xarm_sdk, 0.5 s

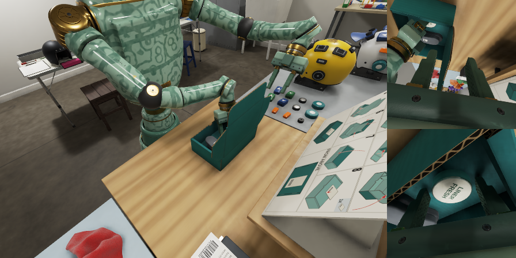R 478 62 22, 30 -15 -94, 45 89 0, 68. L 567 213 213, -3 -60 -80, 100 -3 -1, 43. Base. Camera 769 -422 591, -53 49 -69, 72 69 -7
right.set_servo_cartesian([477.6, 61.5, 22.4, 180.0, 19.6, 153.3])
right.set_gripper_position(525)
left.set_servo_cartesian([567.2, 213.0, 213.3, -179.0, 37.0, 89.1])
left.set_gripper_position(334)
base.move(0.0, 0.0, 0.0)

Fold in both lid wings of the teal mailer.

right.set_servo_cartesian([474.0, 56.9, 104.0, 179.8, 19.6, 154.3])
right.set_gripper_position(502)
left.set_servo_cartesian([567.2, 213.0, 213.2, -179.0, 37.0, 89.1])
base.move(0.1, 0.0, 0.0)
